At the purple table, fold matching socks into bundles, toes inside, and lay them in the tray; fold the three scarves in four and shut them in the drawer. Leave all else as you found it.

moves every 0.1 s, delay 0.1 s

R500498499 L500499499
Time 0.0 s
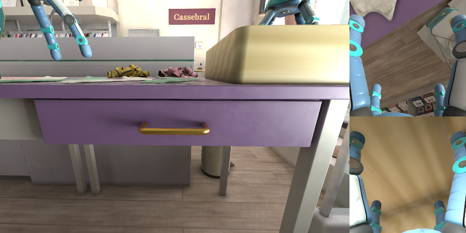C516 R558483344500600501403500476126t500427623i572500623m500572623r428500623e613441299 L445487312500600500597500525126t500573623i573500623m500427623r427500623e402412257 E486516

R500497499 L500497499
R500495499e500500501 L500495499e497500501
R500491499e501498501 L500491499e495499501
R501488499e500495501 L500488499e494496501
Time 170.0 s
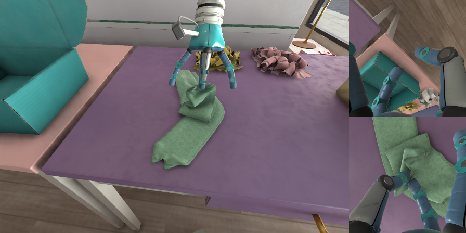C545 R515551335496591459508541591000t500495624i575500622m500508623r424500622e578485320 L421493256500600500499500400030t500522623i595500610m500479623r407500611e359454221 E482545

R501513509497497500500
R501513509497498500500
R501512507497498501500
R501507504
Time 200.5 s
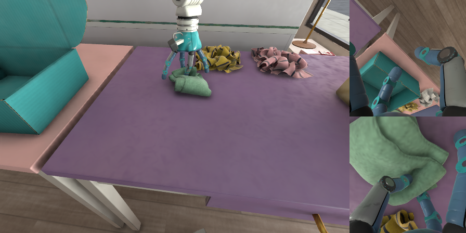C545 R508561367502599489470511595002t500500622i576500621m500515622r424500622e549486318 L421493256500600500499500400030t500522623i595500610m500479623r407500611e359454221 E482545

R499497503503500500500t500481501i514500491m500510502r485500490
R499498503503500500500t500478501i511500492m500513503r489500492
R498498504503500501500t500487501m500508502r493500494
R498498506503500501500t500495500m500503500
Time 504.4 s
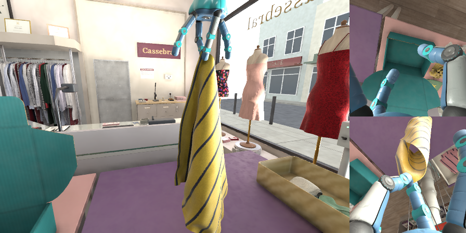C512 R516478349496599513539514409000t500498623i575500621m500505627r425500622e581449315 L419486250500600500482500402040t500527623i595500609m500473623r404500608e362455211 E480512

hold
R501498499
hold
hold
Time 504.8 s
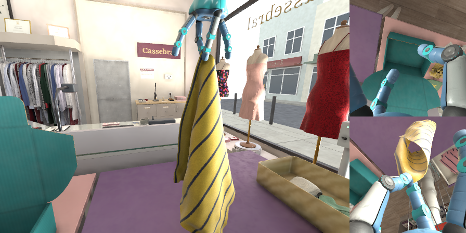C512 R516478348496599513539514409000t500498623i575500621m500505627r425500622e581449315 L419486250500600500482500402040t500527623i595500609m500473623r404500608e362455211 E480512

E498506
E490524
E482543
E479550
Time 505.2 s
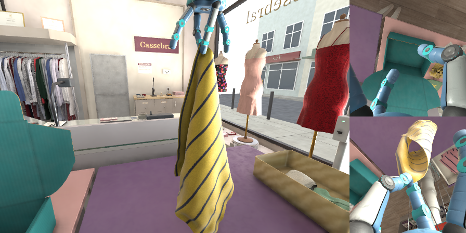C515 R513477349496599513541514410000t500498623i575500621m500505627r425500622e579448317 L418484248500600500484500401040t500527623i595500609m500473623r404500608e362454209 E479515

E485537
hold
hold
hold
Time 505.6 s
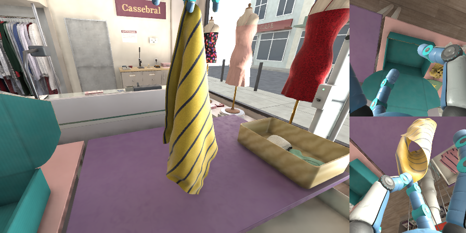C524 R505473351495599513547514413000t500498623i575500621m500505627r425500622e573444323 L417481244500600500491500400040t500527623i595500609m500473623r404500608e364451201 E475524

hold
hold
hold
hold
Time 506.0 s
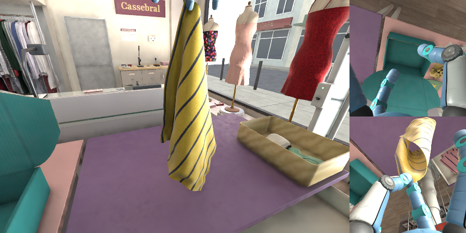C524 R505473351495599513547514413000t500498623i575500621m500505627r425500622e573444323 L417481244500600500491500400040t500527623i595500609m500473623r404500608e364451201 E475524

hold
hold
hold
hold
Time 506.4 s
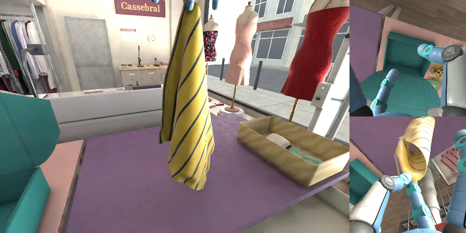C524 R505473351495599513547514413000t500498623i575500621m500505627r425500622e573444323 L417481244500600500491500400040t500527623i595500609m500473623r404500608e364451201 E475524

hold
hold
hold
hold
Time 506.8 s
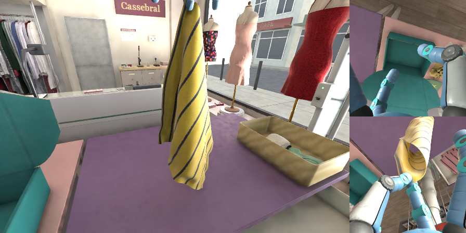C524 R505473351495599513547514413000t500498623i575500621m500505627r425500622e573444323 L417481244500600500491500400040t500527623i595500609m500473623r404500608e364451201 E475524

hold
hold
hold
hold
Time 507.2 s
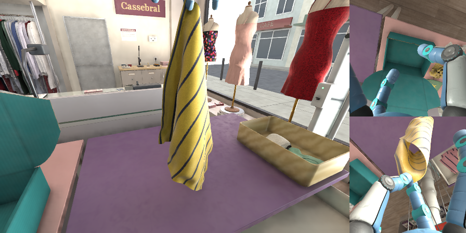C524 R505473351495599513547514413000t500498623i575500621m500505627r425500622e573444323 L417481244500600500491500400040t500527623i595500609m500473623r404500608e364451201 E475524

hold
hold
hold
hold
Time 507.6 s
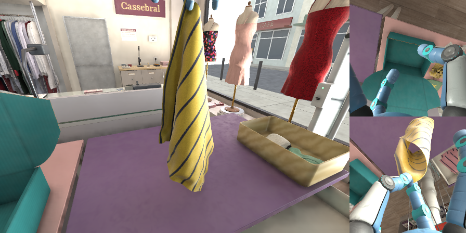C524 R505473351495599513547514413000t500498623i575500621m500505627r425500622e573444323 L417481244500600500491500400040t500527623i595500609m500473623r404500608e364451201 E475524

hold
hold
hold
hold
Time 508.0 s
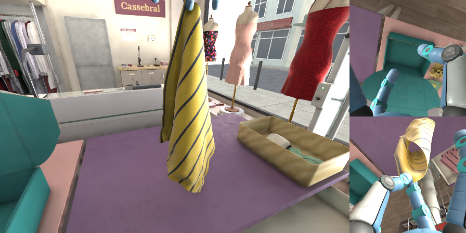C524 R505473351495599513547514413000t500498623i575500621m500505627r425500622e573444323 L417481244500600500491500400040t500527623i595500609m500473623r404500608e364451201 E475524

hold
hold
hold
hold
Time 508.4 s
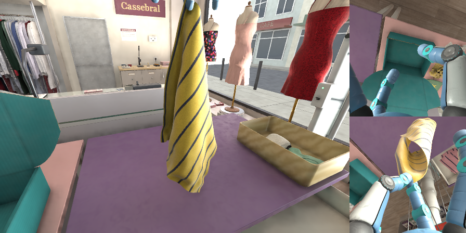C524 R505473351495599513547514413000t500498623i575500621m500505627r425500622e573444323 L417481244500600500491500400040t500527623i595500609m500473623r404500608e364451201 E475524

hold
hold
R500505499
R500512499
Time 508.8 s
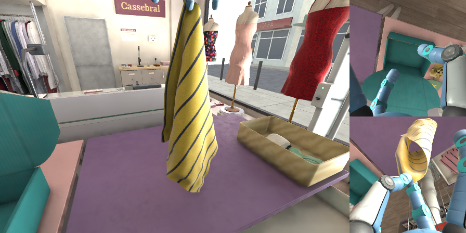C524 R505473351495599513547514413000t500498623i575500621m500505627r425500622e573444323 L417481244500600500491500400040t500527623i595500609m500473623r404500608e364451201 E475524

R501515499
R501515499
R501514499
R501513499
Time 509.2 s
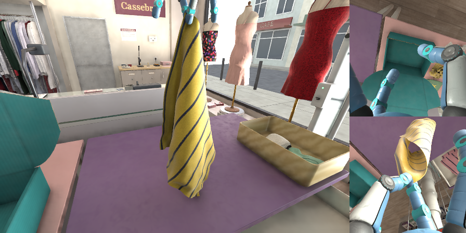C524 R505480351495599513547514413000t500498623i575500621m500505627r425500622e574447324 L417481244500600500491500400040t500527623i595500609m500473623r404500608e364451201 E475524

R500507499
hold
R500499498
hold
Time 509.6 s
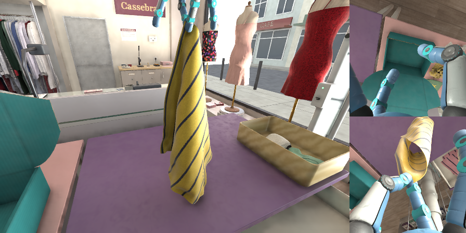C524 R505483351495599513547514413000t500498623i575500621m500505627r425500622e575449324 L417481244500600500491500400040t500527623i595500609m500473623r404500608e364451201 E475524

hold
hold
hold
hold
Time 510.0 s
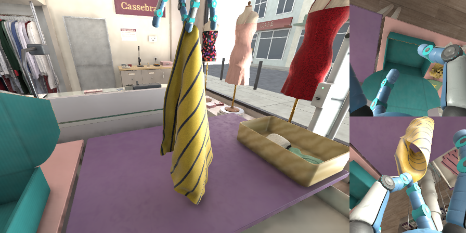C524 R505483350495599513547514413000t500498623i575500621m500505627r425500622e575449324 L417481244500600500491500400040t500527623i595500609m500473623r404500608e364451201 E475524

hold
hold
hold
hold
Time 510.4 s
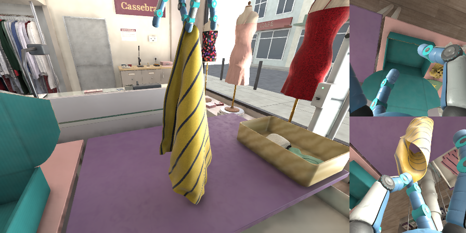C524 R505483350495599513547514413000t500498623i575500621m500505627r425500622e575449324 L417481244500600500491500400040t500527623i595500609m500473623r404500608e364451201 E475524

hold
hold
hold
hold
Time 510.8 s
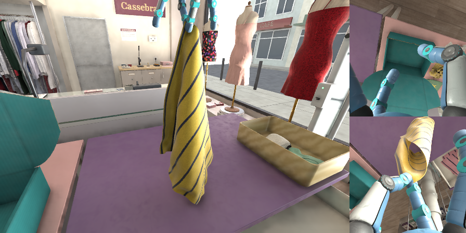C524 R505483350495599513547514413000t500498623i575500621m500505627r425500622e575449324 L417481244500600500491500400040t500527623i595500609m500473623r404500608e364451201 E475524

hold
hold
hold
hold
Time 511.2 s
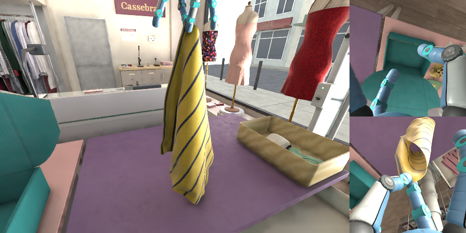C524 R505483350495599513547514413000t500498623i575500621m500505627r425500622e575449324 L417481244500600500491500400040t500527623i595500609m500473623r404500608e364451201 E475524

hold
L506515511502497499500
L512531522503493498500
L514537526503492498500
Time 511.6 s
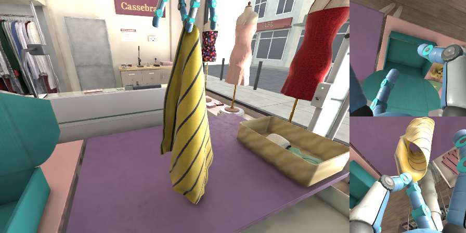C524 R505483350495599513547514413000t500498623i575500621m500505627r425500622e575450325 L419486247501600502494502400040t500527623i595500609m500473623r404500608e364452203 E475524

L514536527504492498500
L514535526504492497500
L514536525504493497500
L514536525504493498500
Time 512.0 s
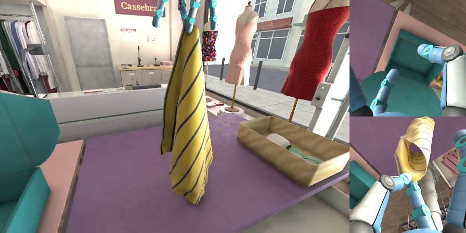C524 R505483350495599513547514413000t500498623i575500621m500505627r425500622e575449324 L425502259504600506507506400040t500527623i595500609m500473623r404500608e365462213 E475524

L514535526504492498500
L514536526504492497500
L514535525505492497500
L515531524506492495500
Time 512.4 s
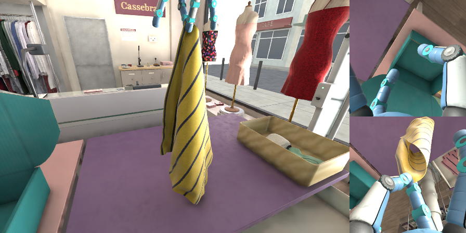C524 R505484350495599513547514413000t500498623i575500621m500505627r425500622e575449324 L431519271507599512519511402040t500527623i595500609m500473623r404500608e368473223 E475524

L516528523507492493500
L517525523509492491500
L518522522510492489500
L518521521510492488500
